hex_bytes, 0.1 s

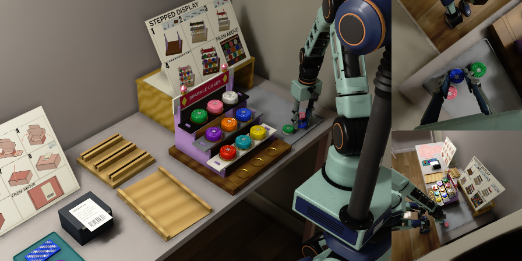R 388 1174 1587, 0 100 0, -91 0 -42, 39. Base. Camera 1206, -1 61 79, 100 1 0

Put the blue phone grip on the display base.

8008007C7800800800BC3800800800
